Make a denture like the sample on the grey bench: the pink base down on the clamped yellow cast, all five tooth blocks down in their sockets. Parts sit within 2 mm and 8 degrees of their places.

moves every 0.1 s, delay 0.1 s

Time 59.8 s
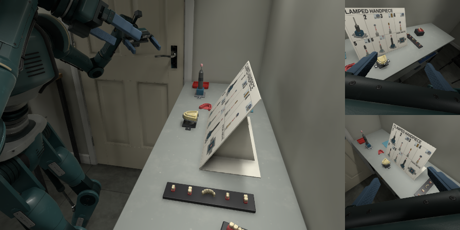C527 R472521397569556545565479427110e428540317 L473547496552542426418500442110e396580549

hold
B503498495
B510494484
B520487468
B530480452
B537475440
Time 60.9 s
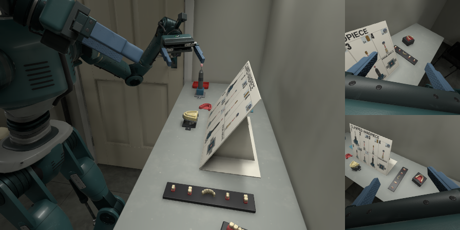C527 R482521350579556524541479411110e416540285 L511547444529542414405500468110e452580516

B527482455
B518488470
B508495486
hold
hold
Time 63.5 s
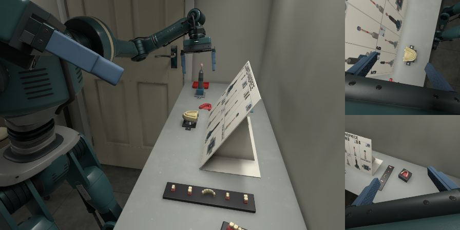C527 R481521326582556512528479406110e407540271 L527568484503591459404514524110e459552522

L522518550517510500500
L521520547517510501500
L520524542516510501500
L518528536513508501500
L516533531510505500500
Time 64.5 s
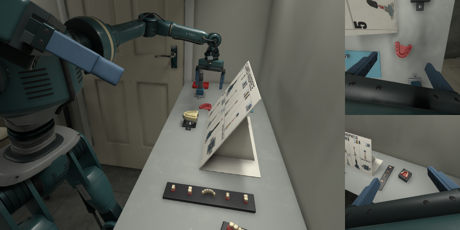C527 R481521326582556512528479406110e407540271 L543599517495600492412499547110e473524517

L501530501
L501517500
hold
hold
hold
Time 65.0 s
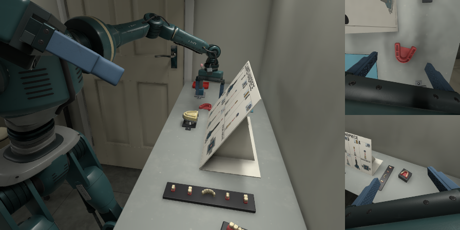C527 R481521326582556512528479406110e407540271 L543610518496600492412500547110e477525514

hold
hold
L499510501500500500466
L499519502500501500500
L499526503e514501490
L499528502e517502488
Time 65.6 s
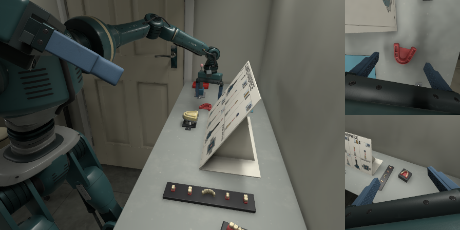C527 R481521326582556512528479406110e407540271 L543614518496600492412500547099e478526513

L499525501e515502488
L500518500e516496484
L501508500500501499500e514494487
Le507495493
hold
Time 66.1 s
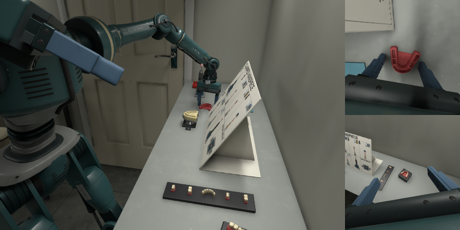C527 R481521326582556512528479406110e407540271 L542625519496600493412500548076e486525506

hold
L500500500500500500460
L500500500500500500460
L500500500500500500460
L500500500500500500460
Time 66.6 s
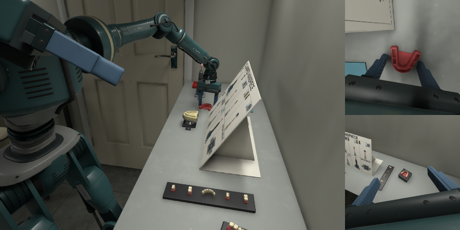C527 R481521326582556512528479406110e407540271 L542625519496600493412500548064e487524506

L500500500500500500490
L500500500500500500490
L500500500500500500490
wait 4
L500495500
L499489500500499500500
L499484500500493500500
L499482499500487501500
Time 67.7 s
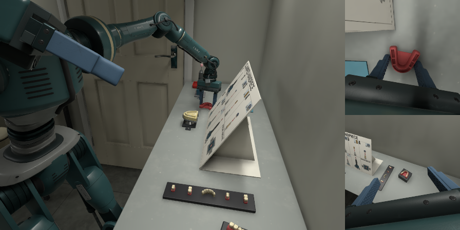C527 R481521326582556512528479406110e407540271 L542623519496600493412500548057e486523506

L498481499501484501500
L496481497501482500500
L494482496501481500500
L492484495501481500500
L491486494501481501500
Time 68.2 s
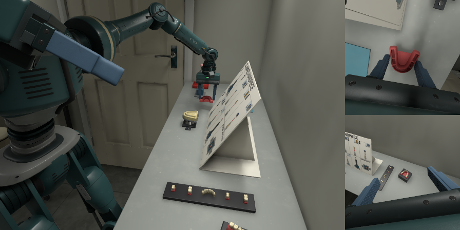C527 R481521326582556512528479406110e407540271 L541613518498600493402500520057e482514508

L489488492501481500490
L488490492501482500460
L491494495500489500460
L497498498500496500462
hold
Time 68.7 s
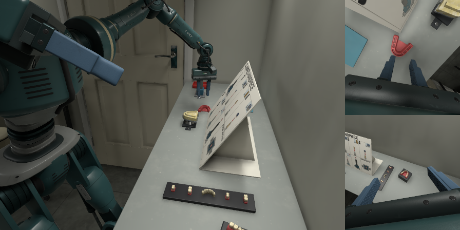C527 R481521326582556512528479406110e407540271 L535607514500600494401500490029e478504507

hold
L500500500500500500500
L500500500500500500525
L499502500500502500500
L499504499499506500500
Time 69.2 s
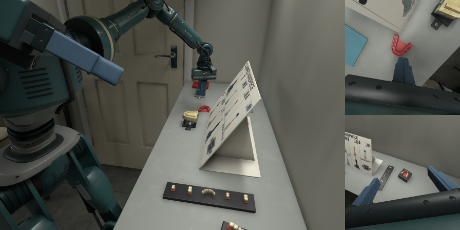C527 R481521326582556512528479406110e407540271 L535607514500600495401500489004e478504507

L498507498498510501500
L498509498498514501500
L497511497498516501500
L497512497498518500500
L497512497497518500500
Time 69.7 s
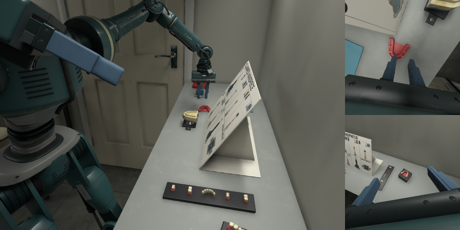C527 R481521326582556512528479406110e407540271 L534611513498600492400498509027e478508509

L497512497497518500500
L497511497497517500500
L498511498498515500500
L499513498498511500500
L499516498
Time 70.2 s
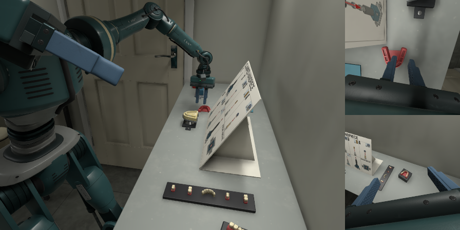C527 R481521326582556512528479406110e407540271 L533617512495599488408500539027e477516512

L499517499500502500500
L499516500
L500510500
hold
hold
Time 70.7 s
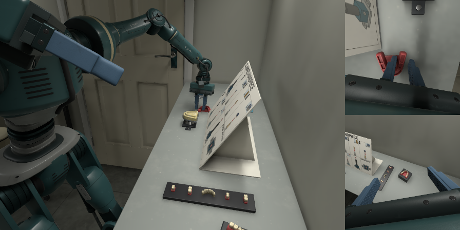C527 R481521326582556512528479406110e407540271 L532625511494599488410500544027e479521512

hold
L500500500500500500473
hold
hold
hold
hold
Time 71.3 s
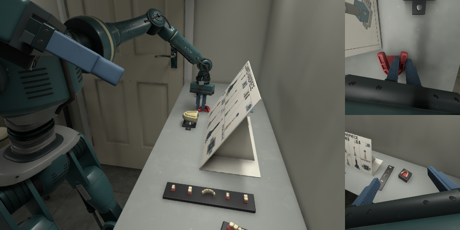C527 R481521326582556512528479406110e407540271 L532624511494599487410500544015e479521512

hold
L500494500
L500488500500499500500
L500484499500493500500
L500483499501488500500e498484498
L499482498501484500500
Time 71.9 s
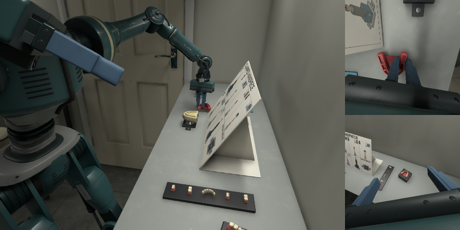C527 R481521326582556512528479406110e407540271 L533621511494599487410500543015e477518513

L498482496502482500500
L497484493501481500500
L497485492501481500500
L496487490501480500500
L495488487501480500500
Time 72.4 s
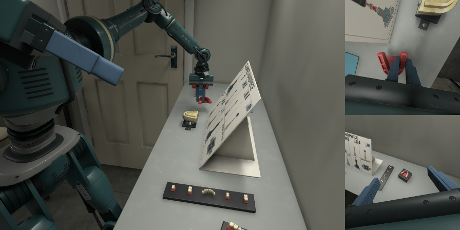C527 R481521326582556512528479406110e407540271 L531612509499599489400500509015e476507510

L494491485500481500500
L493493484500481500500
L492494482500481500500e504479484
L492495480500481500500
L491496479500481500500
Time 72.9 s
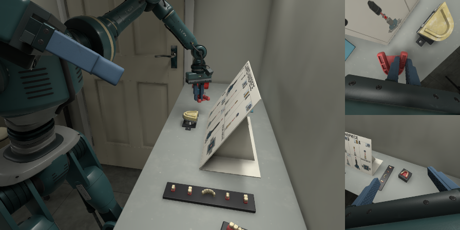C527 R481521326582556512528479406110e407540271 L528607501503599490404500474015e476496504

L491497479500481499500
L491497480500481499500
L491497480499481499500
L491496479499481500500
L491496479499481500500
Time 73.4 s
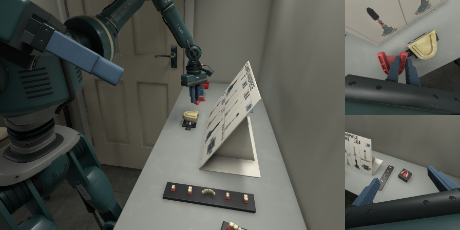C527 R481521326582556512528479406110e407540271 L523605490507599492419501442015e478487495

L491496479499481499500
L491497479499482499500
L491497479498482499500
L492498479498482499500
L492503481499486499500
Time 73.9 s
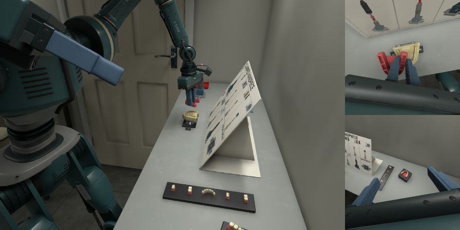C527 R481521326582556512528479406110e407540271 L518603479511599493443500418015e480480483

L493510484499492500500e508503491
L496512490499497500500e507507499
L498510497e506507501
L500505500e504504500
L500502500e502502501
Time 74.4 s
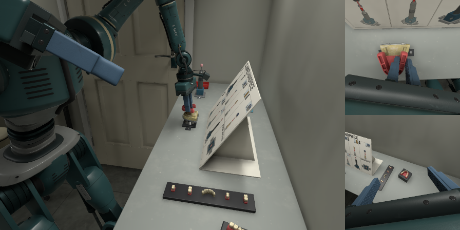C527 R481521326582556512528479406110e407540271 L515607473512599493456500410015e483481479

hold
hold
L503502499
L506505497
L506507496
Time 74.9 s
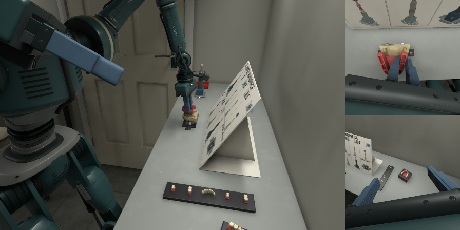C527 R481521326582556512528479406110e407540271 L516608473512599493455500410015e484482479

L505507497
L503506498
L501505499
L501505500
L500506500
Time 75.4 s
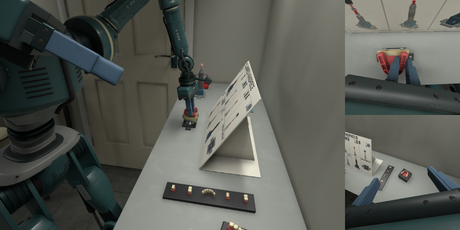C527 R481521326582556512528479406110e407540271 L517611471513599494456500410015e487484478

L500506500
hold
L500506500500499501500
hold
hold
